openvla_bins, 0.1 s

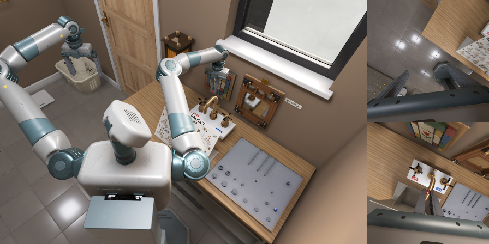R 185 -196 1365, -2 63 77, 90 35 -27, 13. L -509 -258 1179, -2 63 78, 100 2 1, 128. Base. Camera 1279, 2 -63 -78

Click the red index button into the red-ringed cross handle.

121 126 146 128 123 121 0 128 128 128 128 128 128 255 128 128 128
